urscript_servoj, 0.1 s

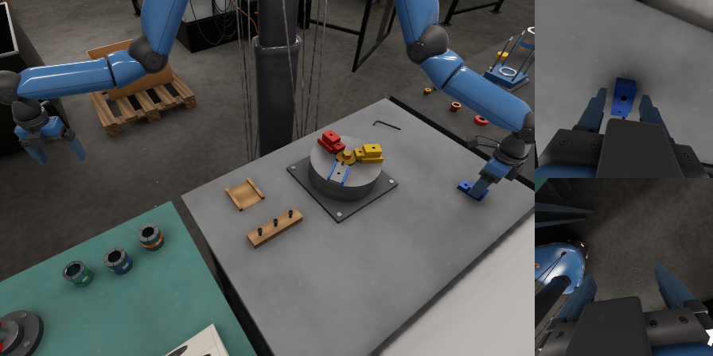R joints 69 26 71 0 -98 -69, 261 -696 122, 0 0 -100, 0 -100 0, 94. L joints 32 29 51 0 -81 -1, 516 488 37, 0 0 -100, 52 -86 0, 54. Torso joints 845. Base. Camera 939 -213 715, -64 10 -76, 17 99 -1
servoj([1.2100, 0.4603, 1.2414, -0.0001, -1.7022, -1.2101]) # right
rq_move(0) # right
servoj([0.5592, 0.5080, 0.8930, -0.0006, -1.4058, -0.0179]) # left
rq_move(109) # left
set_torso([0.845])
set_base([0.000, 0.000, 0.0000])

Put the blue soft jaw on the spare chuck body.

servoj([1.2116, 0.4613, 1.2390, 0.0006, -1.7010, -1.2117]) # right
servoj([0.5587, 0.5172, 0.8395, -0.0006, -1.3575, -0.0179]) # left
set_base([0.000, 0.000, 0.0003])
